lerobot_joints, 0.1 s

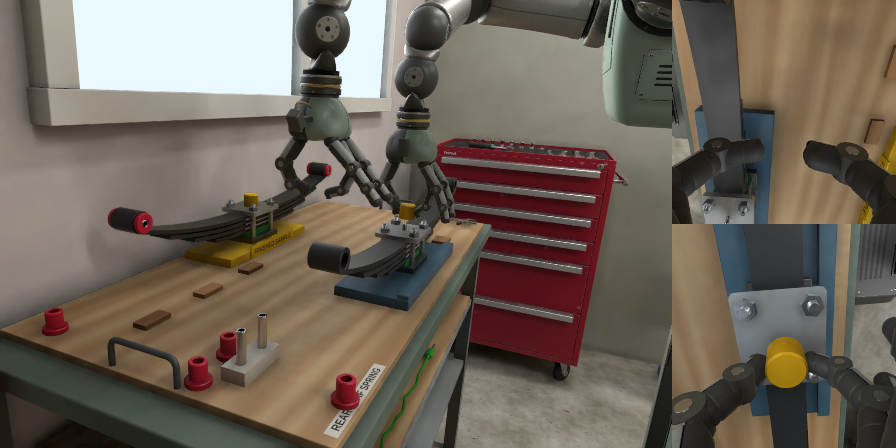R joints 99 -5 -109 94 -70 8 9, 428 93 141, -1 -1 -100, -100 0 1, 22, tips 0 -19 144, 23 78 145, 0 21 146, -23 78 145. L joints 112 51 -121 107 -73 9 -37, 507 314 190, 0 0 -100, 100 0 0, 25, tips 0 22 129, 23 -102 129, 0 -21 131, -23 -102 129. Torso joints 806. Base. Camera 183 967 343, 39 -88 -26, -91 -42 5
{"right_j1.pos": 99.4, "right_j2.pos": -5.3, "right_j3.pos": -109.3, "right_j4.pos": 93.5, "right_j5.pos": -69.7, "right_j6.pos": 8.5, "right_j7.pos": 8.7, "right_grip.pos": 18, "right_thumb_x.pos": 0.0, "right_thumb_y.pos": -19.2, "right_thumb_z.pos": 144.1, "right_index_x.pos": 23.0, "right_index_y.pos": 77.6, "right_index_z.pos": 144.9, "right_middle_x.pos": 0.0, "right_middle_y.pos": 20.6, "right_middle_z.pos": 145.9, "right_ring_x.pos": -23.0, "right_ring_y.pos": 77.9, "right_ring_z.pos": 145.2, "left_j1.pos": 112.4, "left_j2.pos": 51.4, "left_j3.pos": -121.3, "left_j4.pos": 106.6, "left_j5.pos": -73.5, "left_j6.pos": 9.3, "left_j7.pos": -37.1, "left_grip.pos": 20, "left_thumb_x.pos": 0.0, "left_thumb_y.pos": 22.4, "left_thumb_z.pos": 129.0, "left_index_x.pos": 23.0, "left_index_y.pos": -102.3, "left_index_z.pos": 129.2, "left_middle_x.pos": 0.0, "left_middle_y.pos": -20.8, "left_middle_z.pos": 130.7, "left_ring_x.pos": -23.0, "left_ring_y.pos": -102.5, "left_ring_z.pos": 129.4, "t1.pos": 806.5, "forward.pos": 0.0, "left.pos": 0.0, "turn_left.pos": 0.0}

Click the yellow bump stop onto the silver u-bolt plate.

{"right_j1.pos": 98.5, "right_j2.pos": -5.6, "right_j3.pos": -109.8, "right_j4.pos": 91.9, "right_j5.pos": -69.4, "right_j6.pos": 9.1, "right_j7.pos": 8.0, "right_grip.pos": 6, "right_thumb_x.pos": 0.0, "right_thumb_y.pos": 14.8, "right_thumb_z.pos": 125.0, "right_index_x.pos": 23.0, "right_index_y.pos": 77.7, "right_index_z.pos": 144.8, "right_middle_x.pos": 0.0, "right_middle_y.pos": -30.3, "right_middle_z.pos": 109.9, "right_ring_x.pos": -23.0, "right_ring_y.pos": 77.8, "right_ring_z.pos": 145.2, "left_j1.pos": 112.4, "left_j2.pos": 51.4, "left_j3.pos": -121.3, "left_j4.pos": 106.6, "left_j5.pos": -73.5, "left_j6.pos": 9.3, "left_j7.pos": -37.1, "left_grip.pos": 20, "left_thumb_x.pos": 0.0, "left_thumb_y.pos": 22.1, "left_thumb_z.pos": 128.8, "left_index_x.pos": 23.0, "left_index_y.pos": -102.1, "left_index_z.pos": 129.2, "left_middle_x.pos": 0.0, "left_middle_y.pos": -20.9, "left_middle_z.pos": 130.0, "left_ring_x.pos": -23.0, "left_ring_y.pos": -101.6, "left_ring_z.pos": 130.0, "t1.pos": 806.5, "forward.pos": 0.1, "left.pos": 0.1, "turn_left.pos": 0.0}
